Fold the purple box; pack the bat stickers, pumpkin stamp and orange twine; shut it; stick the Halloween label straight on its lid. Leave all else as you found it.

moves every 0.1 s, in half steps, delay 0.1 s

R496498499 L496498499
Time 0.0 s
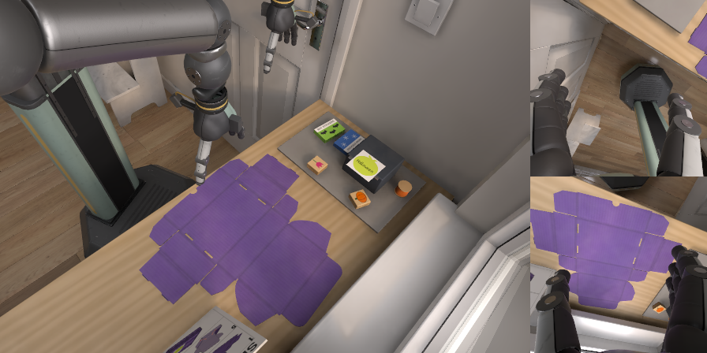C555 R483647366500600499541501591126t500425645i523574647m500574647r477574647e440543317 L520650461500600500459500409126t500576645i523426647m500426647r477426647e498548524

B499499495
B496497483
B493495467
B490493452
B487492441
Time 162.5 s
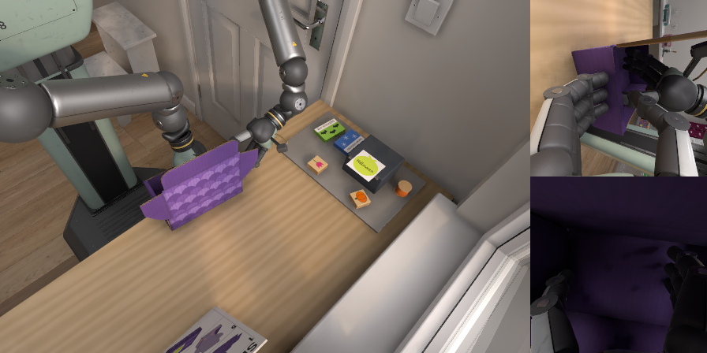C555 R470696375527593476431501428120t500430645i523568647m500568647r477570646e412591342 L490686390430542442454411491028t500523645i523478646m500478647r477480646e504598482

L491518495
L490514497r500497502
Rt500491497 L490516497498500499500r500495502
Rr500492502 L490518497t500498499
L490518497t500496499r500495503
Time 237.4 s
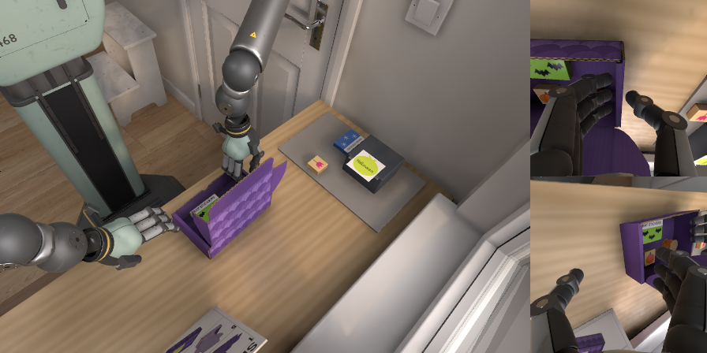C555 R447676326535584542568446551094t500443645i523555647m500555647r477555647e352589286 L499684380514598485573500568018t500519644i523483646m500483646r477484646e519579449

R506522496549554518500t500498500i500502500m500502500 L504470508502504501500t500507501i500494501m500494501r500494501
R507524498549554518500 L506474513502514501500t500503501i500498500m500497500r500497500
R508522501547554517500t500498500i500502500m500503500r500502500e478544510 L513478517502526501500t500506500i500495500m500495500r500495500
R508522501546552519500m500501500 L518482523504536501500t500502500i500499500m500498500r500498500
R506524500548554520500t500497500i500503500m500502500r500503500 L521482526504542501500t500505500i500495500m500496500r500495500e496484537
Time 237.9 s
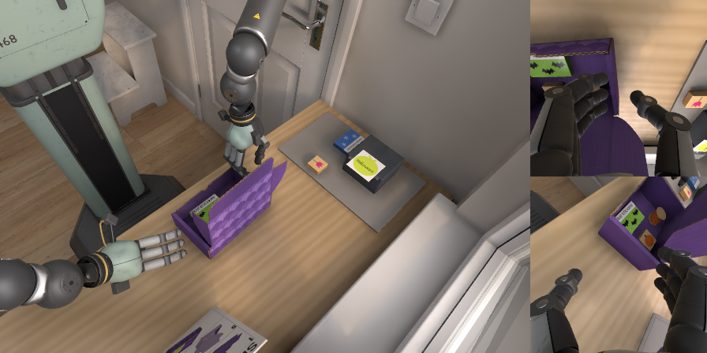C555 R450682326547568556586452485099t500441645i523557647m500558647r477557647e346601288 L502677383511598484582500558030t500525645i523478647m500477647r477477647e519576455

R506524502549554518500t500498500i500502500r500501500 L522482524504542501500t500502500i500498500m500498500r500498500
R506524500547554517500t500497500i500503500m500503500r500502500 L520480523504540501500t500505500i500495500m500495500r500495500
R506520500545552517500 L520480523504540501500t500502500i500498500m500498500r500499500
R504512501529532509500i500501500 L522482522504542501500t500505500i500495500m500495500r500496500
R499504502 L524484518502544501500t500502500i500498500m500498500r500498500
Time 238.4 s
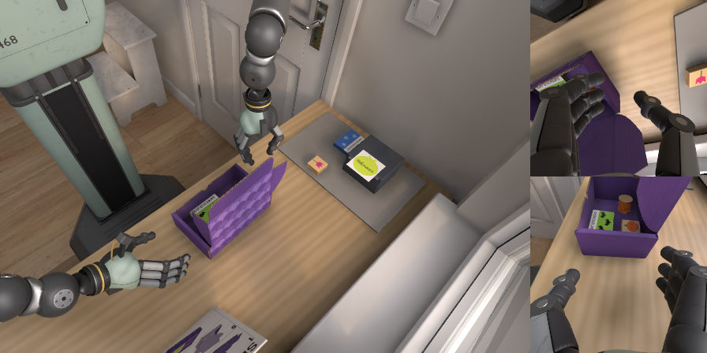C555 R452688326565553555571485431105t500438645i523561647m500560647r477560647e337615293 L508672389504599485598499522039t500530645i523473647m500473647r477473647e518573466

L522486511499546502500t500505500i500495500m500495500r500495500
L519486506497552503500t500502500i500499500m500499500r500498500
L517486499490560505500t500505500i500496500m500496500r500495500
L518486495485566506500t500502500i500499500m500499500r500498500e495492515
L518488491485570506500t500505500i500495500m500495500r500495500e500492500
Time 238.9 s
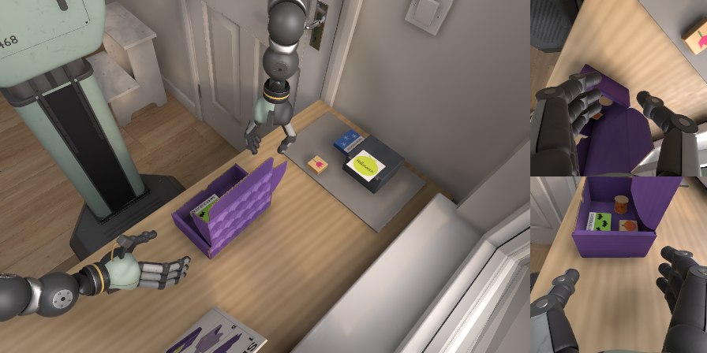C555 R453688326566552555570486430105t500437645i523561647m500561647r477560647e336616294 L513669391493598481596502472048t500534645i523469647m500469647r477469647e516572473

L518490485486566504500t500502500i500498500m500498500r500499500e503498484
L518496478488554505500t500505500i500495500m500495500r500496500e507498473
L519502473491540503500t500502500i500498500m500498500r500499500e509496465
L517510468496520501500t500505500i500495500m500495500r500495500
L515514467498506499500t500507500i500493500m500493500r500493500
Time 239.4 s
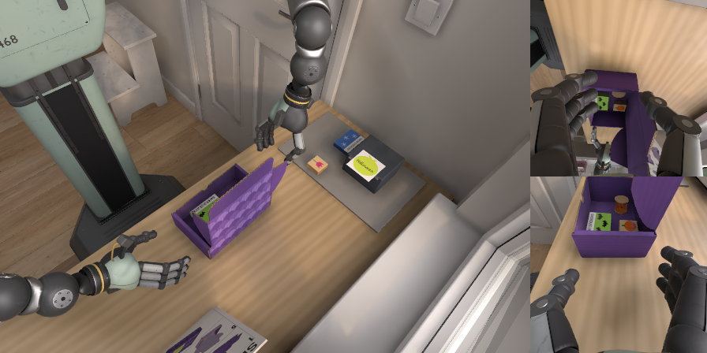C555 R453688326566552555570486430105t500437645i523561647m500561647r477560647e336616294 L519668385478595478571500430056t500538645i523465647m500465647r477465647e517571469

L509508480t500510500i500490500m500490500r500490500
L502502494500500500500t500512500i500489500m500489500r500488500
Lt500513500i500488500m500488500r500488500
L497498501t500509500
Lt500505500
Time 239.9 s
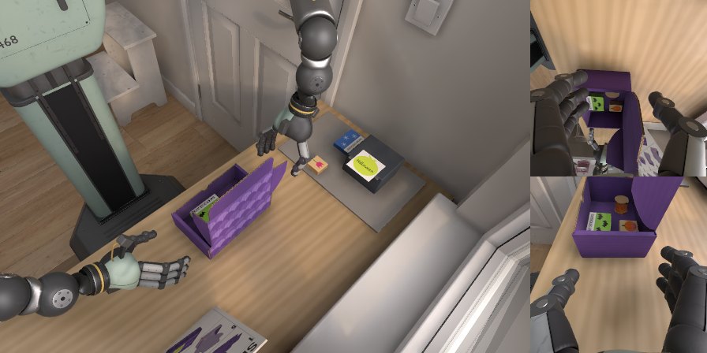C555 R453688326566552555570486430105t500437645i523561647m500561647r477560647e336616294 L521670381478595478570500429083t500551645i523451647m500451647r477451647e518571464

hold
Rt500498499i500503499m500503499r500503499
Rt500487497i500513497m500513497r500514497
Rt500474491i500528491m500528491r500526492
Rt500467484i500532487m500535485r500532487
Rt500470482i500530484m500527486r500530484
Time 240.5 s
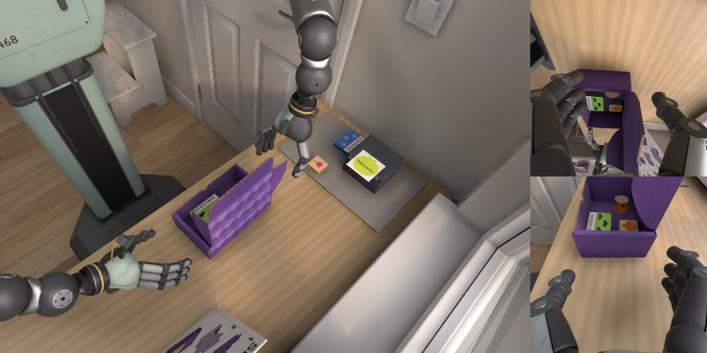C555 R453688326566552555570486430126t500428643i523572644m500572645r477572645e336616294 L521670381478595478570500429089t500554645i523448647m500448647r477448647e518571464

Rt500480486m500518488
Rt500488490
Rt500494495r500504497
hold
R509506511t500500501i500499500m500499500r500499500
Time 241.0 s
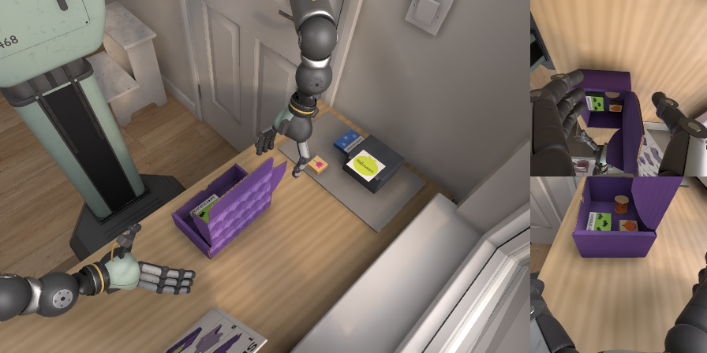C555 R453688326566552555570486430126t500399626i523601629m500602629r477601629e336616294 L521670381478595478570500429089t500554645i523448647m500448647r477448647e518571464

R526518530499498502500t500503503i500498502m500498501r500497502
R539528542i500498501m500497502
R541530543500498500500t500504503i500498502r500499501e553522511
R536524539500498500500t500501501i500499500m500498501r500498501
R530512531m500499500r500499500
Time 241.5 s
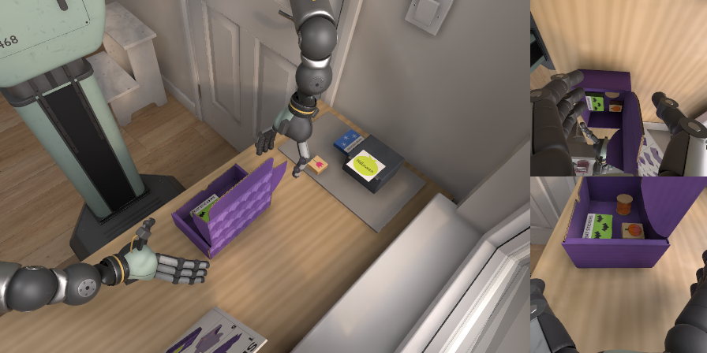C555 R460694333564552556571486431126t500400628i523599631m500599631r477599631e344621296 L521670381478595478570500429089t500554645i523448647m500448647r477448647e518571464

R521508526t500503503i500499501m500498502r500498502
R517504525t500501501i500499501m500499501r500499501
R513502517t500505504i500495503m500496502r500496502
R506500508i500498501m500498501r500498501
Rt500502501i500500499m500500499r500501499
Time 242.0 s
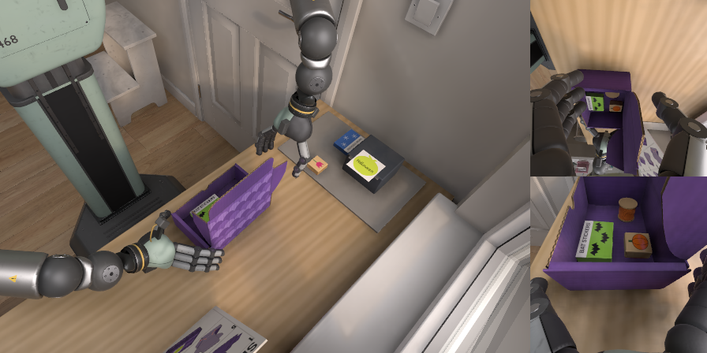C555 R467696340564553556571486431126t500402630i523597632m500596633r477596633e351624299 L521670381478595478570500429089t500554645i523448647m500448647r477448647e518571464

Rt500502502i500498501m500498501r500499501
Rt500504504i500494504m500494504r500495504
Rt500508506i500491506m500491506r500490506
Rt500511508i500489508m500489508r500490507
Rt500512508i500489507m500489507r500492505
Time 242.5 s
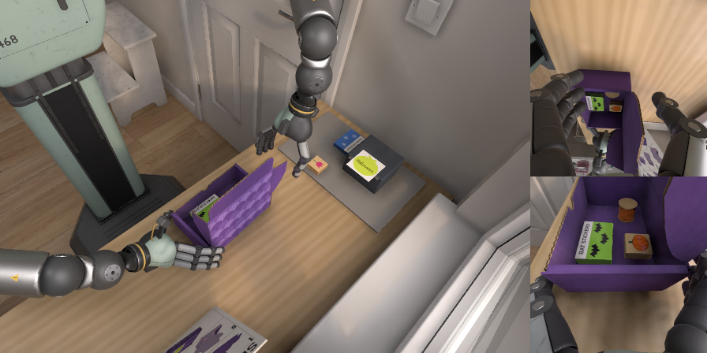C555 R467696340564553556571486431126t500409635i523589637m500589637r477589637e351624299 L521670381478595478570500429089t500554645i523448647m500448647r477448647e518571464

Rt500511507i500489507m500489507r500492505
Rt500512507i500499500m500488506r500490506
Rt500502501m500489504r500489505
Rt500497498i500503498m500501499r500488504
Rr500489502
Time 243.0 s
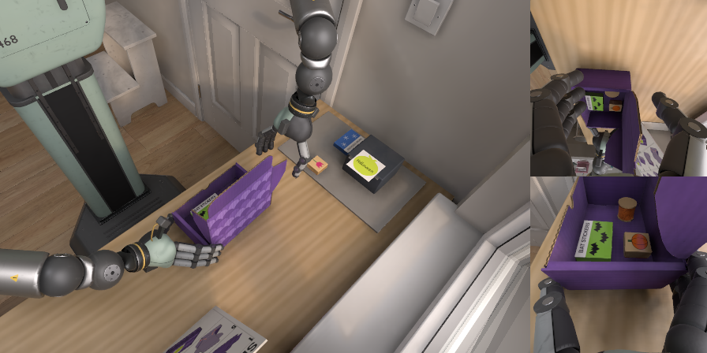C555 R467696340564553556571486431126t500418641i523583641m500577644r477576645e351624299 L521670381478595478570500429089t500554645i523448647m500448647r477448647e518571464

hold
Rm500503499r500497501
Rt500506504i500496502m500499501r500498502
Rt500513506i500493503m500495502r500494502
Rt500518507i500491504m500492503r500491502
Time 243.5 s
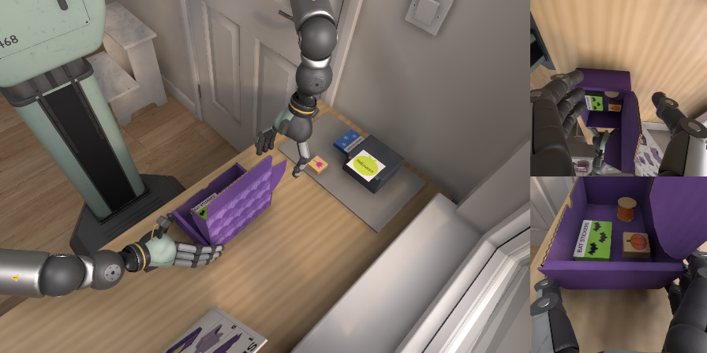C555 R467696340564553556571486431126t500416640i523583641m500580643r477569647e351624299 L521670381478595478570500429089t500554645i523448647m500448647r477448647e518571464

Rt500515506r500490502
Rt500514506i500493503m500493503r500486503
Ri500493504m500492504r500484503
hold
Ri500495503m500493503
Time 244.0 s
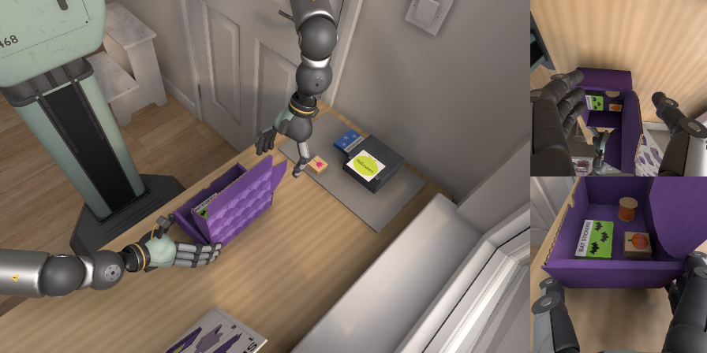C555 R467696340564553556571486431126t500420642i523578644m500576645r477568647e351624299 L521670381478595478570500429089t500554645i523448647m500448647r477448647e518571464

hold
L486500504500498500500t500502500i500498500m500498500r500498500
L463504511500496500500
L449504521
L448502531
L451500535
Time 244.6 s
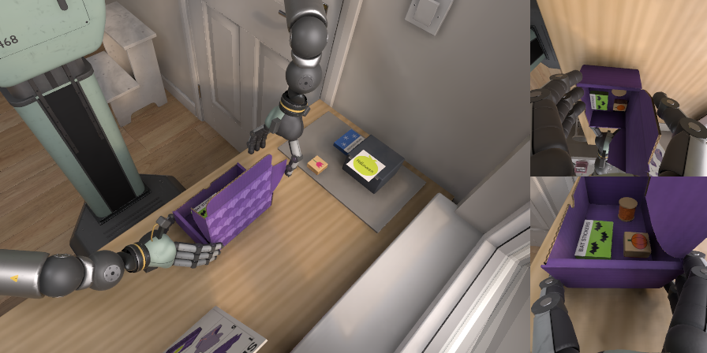C555 R467696340564552556571486431126t500419642i523578644m500575645r477568647e351624299 L514671383478595478572500430092t500556645i523446647m500446647r477447647e518572467

Ri500496501m500495502 L450500532
L447500521501500498500t500498500
L444502503499500497500t500497500
L451504484494500494500t500496500
L460506468487502487500t500495500e504498482
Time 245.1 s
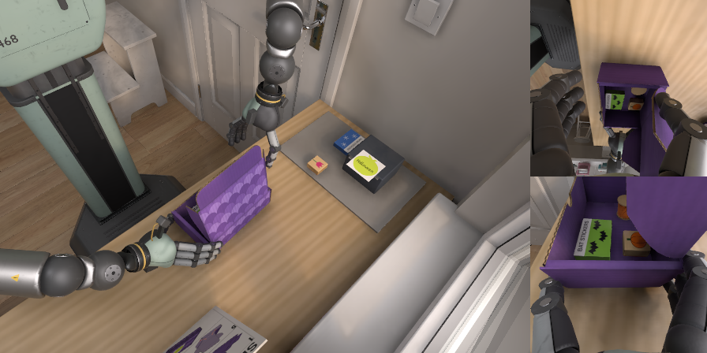C555 R467696341563553557572486432126t500419642i523577644m500575645r477567647e352624298 L502671389480595477572498431095t500559645i523446647m500446647r477446647e516574474

L472506457486502485500e507502473
L483506450484500484500e507506471
L490508446485500487500
L500506449487502487500
R499500502t500514505i500498501r500484503 L505504453489502490500t500499501
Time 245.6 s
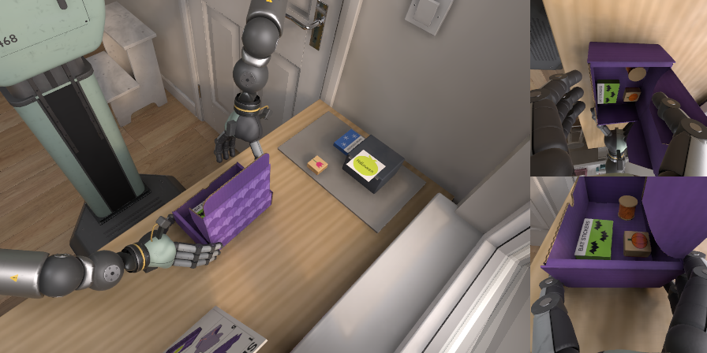C555 R467696340564553556571486431126t500419642i523577644m500575645r477568647e351624299 L495674378492594465571481432091t500554645i523446647m500446647r477446647e518575468

L510504457492500493500t500501501
L514504463496500494500
Rt500521507i500488506m500488504r500487501 L514502469t500502500
Rt500516505m500490503r500498500 L511500480t500502500
Rt500513503i500490504m500491502r500495498 L504498493
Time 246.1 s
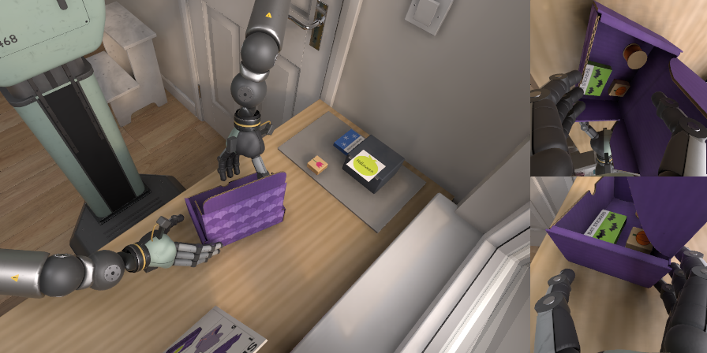C555 R467697340564553556571486431119t500433647i523574645m500570647r477554649e352624299 L498675366497592460569473433091t500554645i523446647m500446647r477446647e519576460

Rt500508501i500494502r500500499
Rt500505500i500496501m500497500r500498499 L497498501
Rt500505499i500495500m500497499r500496499
Rt500505498m500496499r500494499
Rt500488495i500501497m500505497r500514499
